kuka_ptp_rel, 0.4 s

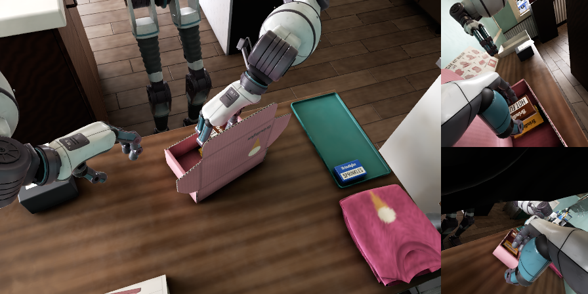R joints 71 50 -57 67 121 -96 -97, 684 -354 206, -4 25 -97, -34 90 25, 56, tips 21 20 153, 30 96 155, 6 96 155. L joints 54 19 -48 93 62 -76 -28, 648 -90 119, 0 -1 -100, -19 98 -1, 45, tips 21 -24 153, 30 -90 155, 5 -90 154. Torso joints 551. Base. Camera 1097 -327 835, -48 26 -84, 42 91 4

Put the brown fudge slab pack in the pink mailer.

R: PTP_REL {A1 -0.05, A2 0.09, A3 0.03, A4 0.12, A5 0.04, A6 0.03, A7 0.00}
R: GRIP(55.7)
L: PTP_REL {A1 -2.39, A2 -1.17, A3 -1.25, A4 -5.26, A5 -1.20, A6 4.55, A7 -4.42}
L: GRIP(30.8)
